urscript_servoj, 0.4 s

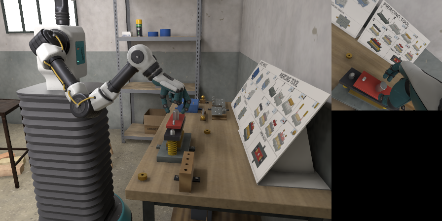R joints 40 20 98 21 -94 5, 591 -333 153, 7 3 -100, 100 -2 7, 40, tips 15 20 124, 24 75 126, 7 74 125, -10 42 59, -22 41 53. Torso joints 333. Base. Camera 705 -1207 411, -16 95 -28, 99 16 -1
servoj([0.7018, 0.3433, 1.7150, 0.3585, -1.6465, 0.0814])
rq_move(150)
set_thumb([0.015, 0.020, 0.124])
set_index([0.024, 0.075, 0.126])
set_middle([0.007, 0.074, 0.125])
set_ring([-0.010, 0.042, 0.059])
set_little([-0.022, 0.041, 0.053])
set_torso([0.333])
set_base([0.000, 0.000, 0.0000])

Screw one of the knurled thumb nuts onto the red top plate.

servoj([0.8266, 0.1717, 1.6115, 0.1505, -1.6884, 0.0697])
rq_move(149)
set_thumb([0.015, 0.019, 0.124])
set_middle([0.006, 0.075, 0.125])
set_ring([-0.010, 0.041, 0.064])
set_little([-0.021, 0.040, 0.058])
set_base([0.000, 0.000, 0.0001])
